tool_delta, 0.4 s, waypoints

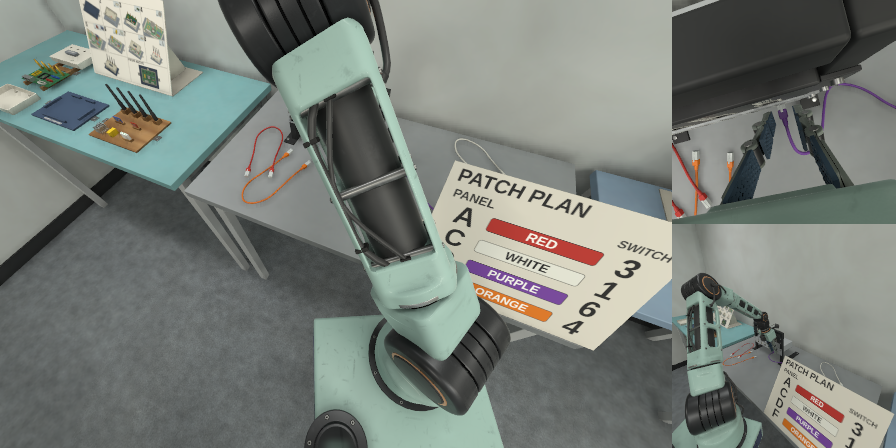R 69 530 619, 15 95 29, 91 -2 -41, 30. Base. Camera 642, 0 85 53, 100 0 0

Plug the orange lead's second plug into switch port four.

R484475472501501498500 B500500500
